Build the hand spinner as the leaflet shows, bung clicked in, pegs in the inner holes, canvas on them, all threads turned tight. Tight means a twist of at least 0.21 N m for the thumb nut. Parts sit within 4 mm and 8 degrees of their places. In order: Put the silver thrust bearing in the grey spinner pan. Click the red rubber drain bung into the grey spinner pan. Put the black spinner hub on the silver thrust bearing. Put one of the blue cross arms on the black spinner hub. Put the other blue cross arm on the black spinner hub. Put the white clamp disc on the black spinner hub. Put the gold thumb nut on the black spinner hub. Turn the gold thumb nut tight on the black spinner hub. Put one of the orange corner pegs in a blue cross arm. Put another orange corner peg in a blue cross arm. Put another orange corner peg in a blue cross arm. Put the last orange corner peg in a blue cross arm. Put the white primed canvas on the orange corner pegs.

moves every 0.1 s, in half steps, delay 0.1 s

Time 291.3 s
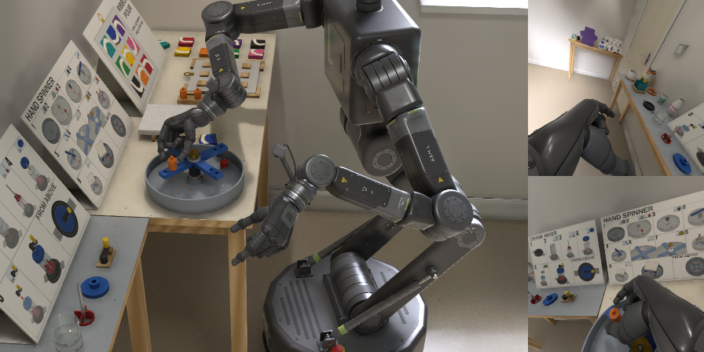C535 R446760644480565426403500525019t515523624i515570625m507543574r490541566l478539559e474718751 L489752545418557496495500600060t515504624i515402625m506457575r490460566l479461560e600754572

R459466557500506500500e504472550
R452474578498506500500e510472569
R452486598500508500500e519480584
R461496607500508500500e527488590
R473502614500508500500e536492595
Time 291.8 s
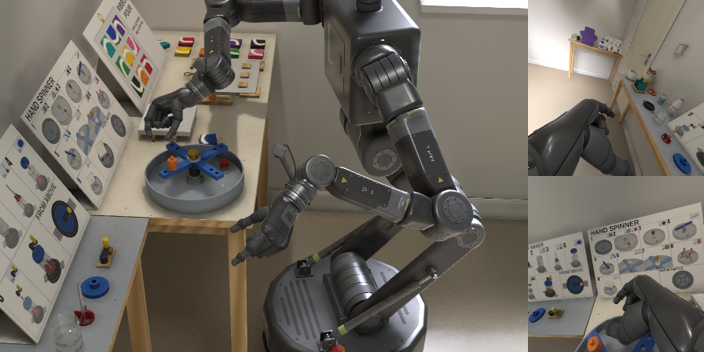C535 R435754661476564427405500531020t515523624i515571625m506543574r490541566l478539559e477713768 L489751545418557496495500600060t515504624i515402625m506457575r490460566l479461560e600754572

R483508617500508500500e544494596
R494510618500508500500e553496595
R502514619500508500500e561500595
R513514617500508498500e567496592
R519514616500508500500e573494586
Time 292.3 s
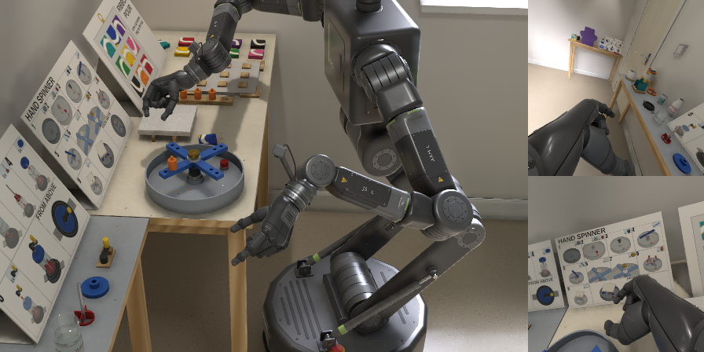C535 R433756690471564429407500537020t515523624i515571625m506543574r490541566l478539559e491712791 L489752545418557496495500600060t515504624i515402625m506457575r490460566l479461560e600754572

R525514614500508500500e580494581
R531516613500508500500e588494579
R537516609500508500500e593490572
R541516608500508500500
R545518608500508500500
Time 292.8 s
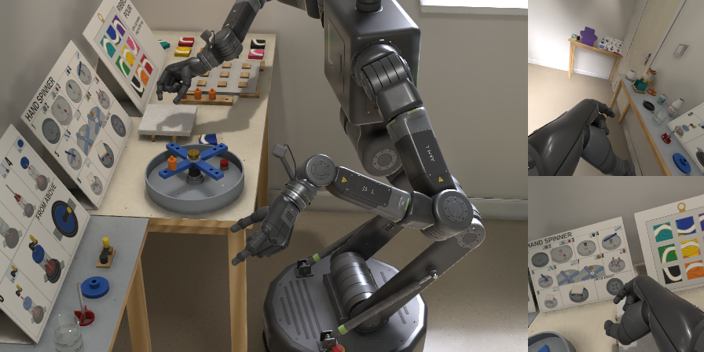C535 R439760715467564431410500543020t515523624i515571625m506543574r490541566l478539559e507710807 L489751546418557496495500600060t515504624i515402625m506457575r490460566l479461560e600754572

R550518606500508500500
R552518603500508500500
R556518601500506498500
R558520597500506498500
R561522595500508500500
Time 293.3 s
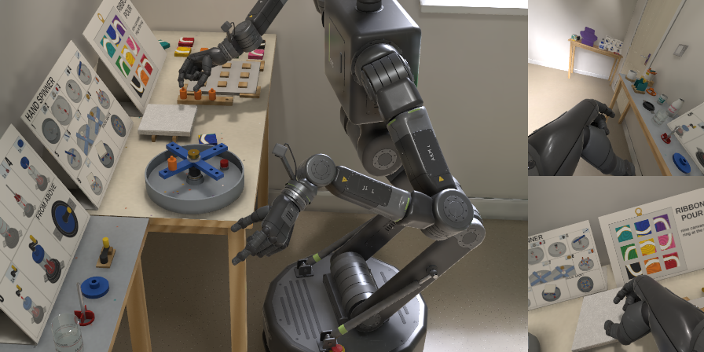C535 R453765744462565434413500549020t515523624i515571625m506543574r490541566l478539559e540703820 L489751546418557496495500600060t515504624i515402625m506457575r490460566l479461560e600754572

R563524593500508500500e607472511
R563526589500508500500e608484503
R558526577498506500500e605502496
R549530560500506500500e593516493
R535528539e569526492
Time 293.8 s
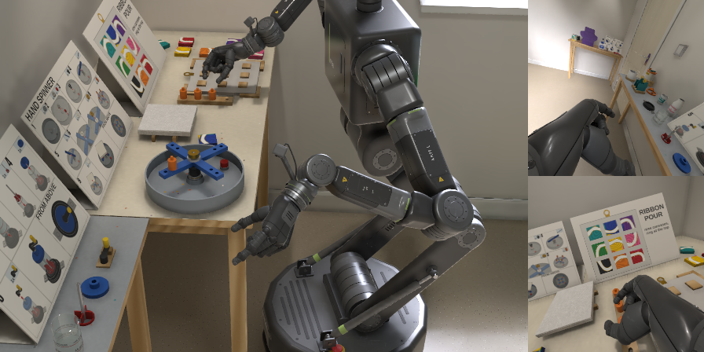C535 R467770764458564436416499554020t515523624i515571625m506543574r490541566l478539559e560700821 L489751546418557496495500600060t515504624i515402625m506457575r490460566l479461560e600754572

R520528520500504498500e543528493
R507520507
R500510502
hold
R498500500
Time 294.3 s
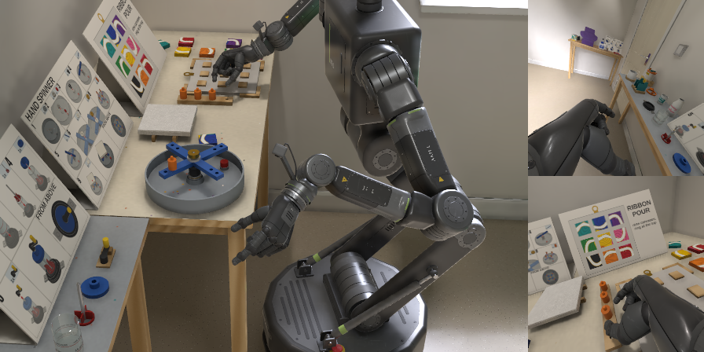C535 R472776770457564437418500557020t515523624i515571625m506543574r490541566l478539559e570705820 L489751546418557496495500600060t515504624i515402625m506457575r490460566l479461560e600754572

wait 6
R498500498
R496500496
hold
hold
hold
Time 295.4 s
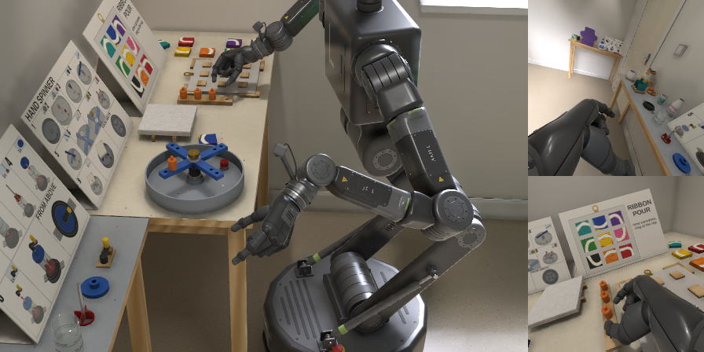C535 R472776769457564437418500557020t515523624i515571625m506543574r490541566l478539559e569705820 L489751546418557496495500600060t515504624i515402625m506457575r490460566l479461560e600754572

R494502500
R488506499
R480516496
R473522490
R471526484
R476526480
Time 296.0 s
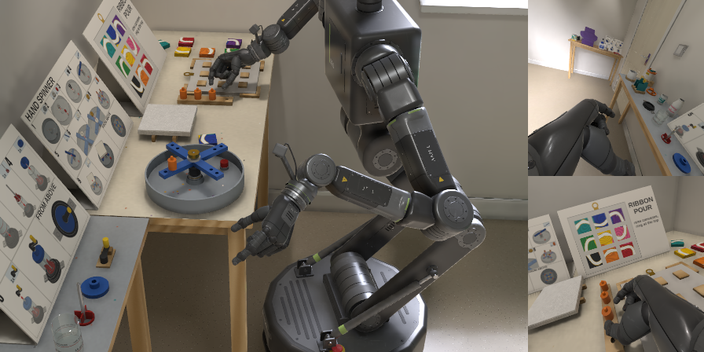C535 R469779768457564437418500557020t515523624i515571625m506543574r490541566l478539559e564707821 L489751546418557496495500600060t515504624i515402625m506457575r490460566l479461560e600754572

R483520483
R489512487
R495506494500500500500
R498502498
hold
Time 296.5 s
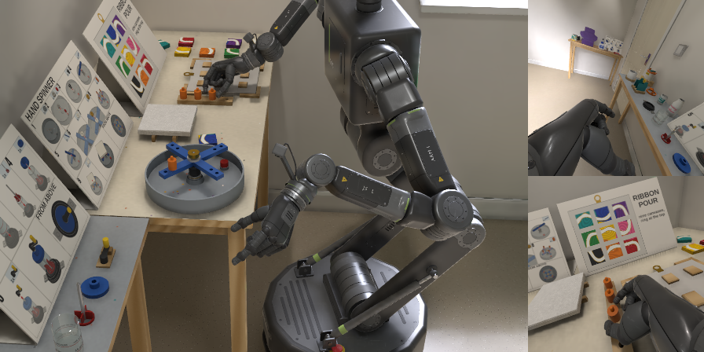C535 R465783765457564437418500557020t515523624i515571625m506543574r490541566l478539559e556709821 L489751546418557496495500600060t515504624i515402625m506457575r490460566l479461560e600754572

Rt500502500i500498500
Rt500507500i500493500
Rt500508500i500491500
Rt500503499i500496499m500500499r500500499
Rt500499500i500499500m500501500r500499500
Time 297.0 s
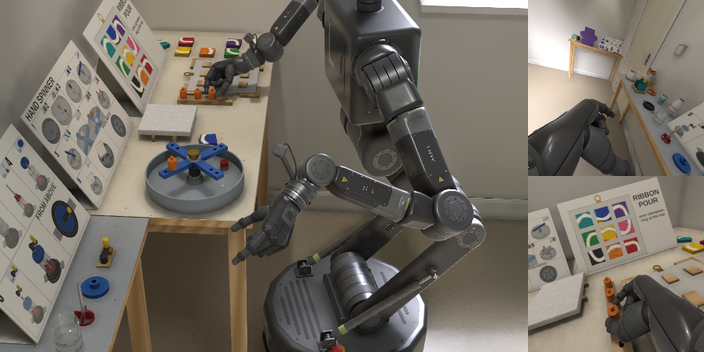C535 R465783765457564437418500557010t515529624i515564625m507543574r490541566l478539559e556709821 L489751546418557496495500600060t515504624i515402625m506457575r490460566l479461560e600754572

Rt500501500i500497500
Rt500508499i501491498m500500498r500500498l501500498
Rt501513497i502487496m500500497r500500497
Ri502488496m500500497r500500497l501500497
Rt501513496i502488496m500500497r500500497
